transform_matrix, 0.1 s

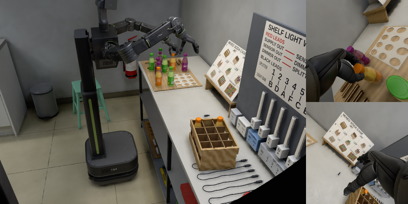R 500 -443 1251, 0 0 -100, 100 -1 0, 81, tips 13 -10 103, 18 89 104, 3 90 105, -11 90 102, -24 88 86. L 638 236 965, 0 0 -100, -94 34 0, 24, tips 13 -20 104, 20 -56 105, 5 -57 105, -8 -33 51, -17 -33 46. Base. Camera -53 -1811 1806, 20 83 -52, 97 -24 -1
right matrix: 0.008 1.000 -0.002 0.500 1.000 -0.008 0.003 -0.443 0.003 -0.002 -1.000 1.251; gripper: 0.081; thumb: 0.013 -0.010 0.103; index: 0.018 0.089 0.104; middle: 0.003 0.090 0.105; ring: -0.011 0.090 0.102; little: -0.024 0.088 0.086
left matrix: -0.338 -0.941 -0.001 0.638 -0.941 0.338 0.000 0.236 0.000 0.000 -1.000 0.965; gripper: 0.024; thumb: 0.013 -0.020 0.104; index: 0.020 -0.056 0.105; middle: 0.005 -0.057 0.105; ring: -0.008 -0.033 0.051; little: -0.017 -0.033 0.046
base: 0.000 0.000 0.000

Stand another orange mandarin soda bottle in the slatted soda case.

right matrix: 0.008 1.000 -0.002 0.499 1.000 -0.007 0.003 -0.443 0.003 -0.002 -1.000 1.252
left matrix: -0.338 -0.941 0.000 0.638 -0.941 0.338 0.000 0.237 0.000 0.000 -1.000 0.976; gripper: 0.009; thumb: 0.014 -0.032 0.102; index: 0.019 -0.050 0.104; middle: 0.005 -0.053 0.103; ring: -0.008 -0.034 0.050; little: -0.017 -0.033 0.045
